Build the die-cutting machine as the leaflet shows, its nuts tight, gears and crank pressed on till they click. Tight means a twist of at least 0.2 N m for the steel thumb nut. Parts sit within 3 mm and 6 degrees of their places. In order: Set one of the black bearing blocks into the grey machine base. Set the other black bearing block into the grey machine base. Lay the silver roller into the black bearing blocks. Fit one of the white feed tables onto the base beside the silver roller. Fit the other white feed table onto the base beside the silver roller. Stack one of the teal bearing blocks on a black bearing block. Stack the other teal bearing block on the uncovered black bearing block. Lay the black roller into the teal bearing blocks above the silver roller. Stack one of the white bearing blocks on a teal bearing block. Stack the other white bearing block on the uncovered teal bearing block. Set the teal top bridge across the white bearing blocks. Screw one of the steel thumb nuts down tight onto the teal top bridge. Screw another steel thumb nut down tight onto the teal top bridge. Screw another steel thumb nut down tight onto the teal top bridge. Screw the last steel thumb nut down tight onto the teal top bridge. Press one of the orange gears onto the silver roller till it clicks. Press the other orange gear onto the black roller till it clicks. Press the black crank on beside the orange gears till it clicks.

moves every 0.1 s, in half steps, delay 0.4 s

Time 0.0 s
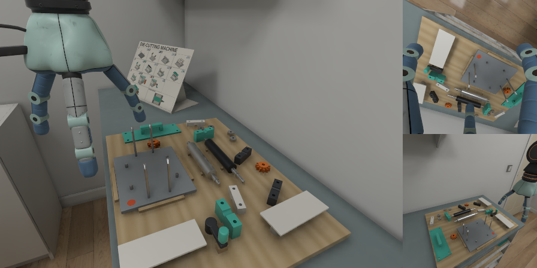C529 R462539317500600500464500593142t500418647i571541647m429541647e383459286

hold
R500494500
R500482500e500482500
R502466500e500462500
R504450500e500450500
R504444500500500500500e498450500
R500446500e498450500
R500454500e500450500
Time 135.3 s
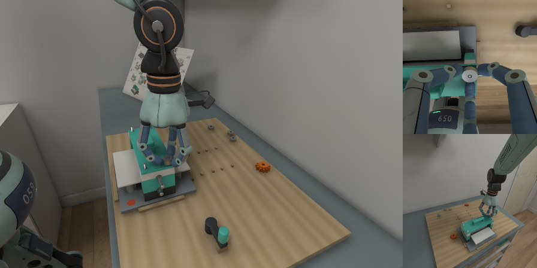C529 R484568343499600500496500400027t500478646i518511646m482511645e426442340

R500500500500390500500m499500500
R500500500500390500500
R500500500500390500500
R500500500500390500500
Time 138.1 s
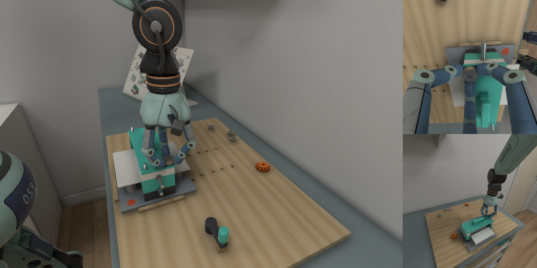C529 R484568344500600500402500517024t500480647i518510647m482510646e426442340

R500500500500610502500t500510494i482492490m514490491
R500500500500610500500t500512494i484492491m514489490
R500500500500612500500t500511495m514490491
R500498500500612500500i486492492m513490492
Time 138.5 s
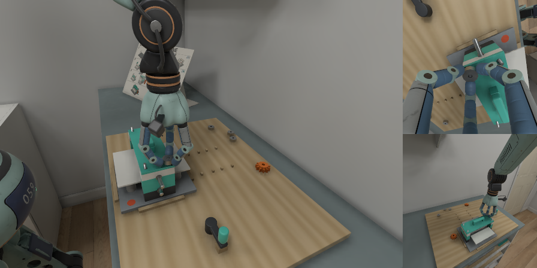C529 R484568343500600500418500558022t500482647i518509647m484510647e425441340

R500498500500610500500
R500498498500610500500
R500498498500610500500
R500498500500612500500
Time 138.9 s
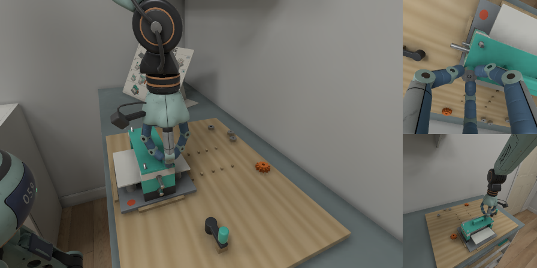C529 R484568344500600500487500599018t500482645i514508645m486509645e426442340

R500498500500610500500
R500498500500610500500
R498498500500610500500
R498498500500610500500m512489492
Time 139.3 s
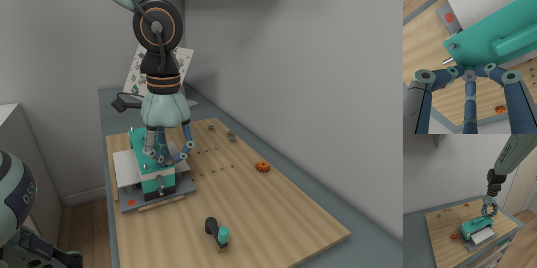C529 R484568344500600500556500583018t500482645i514508645m486510645e426442340

R498498500500610500500
R498498500500610500500
R498498500500610500500
R498498500500610500500
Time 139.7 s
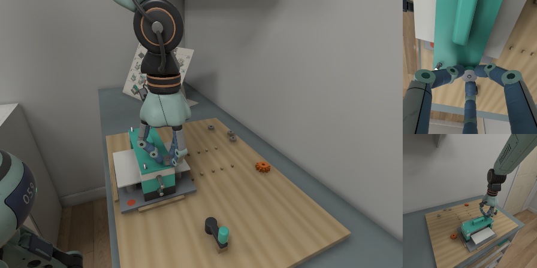C529 R484568344500600500599500516018t500482645i514508645m486509645e426442340

R498498500500610500500
R498498502500610500500
R498498502500612500500
R500498502500612500500
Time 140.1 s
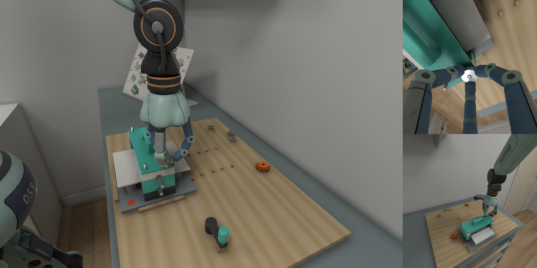C529 R484568343500600500572500431018t500482645i514508645m486509645e426442340

R500498502500612500500i487492493m513488491
R500498502500608500500
R500498502500608500500
R500498502500610500500
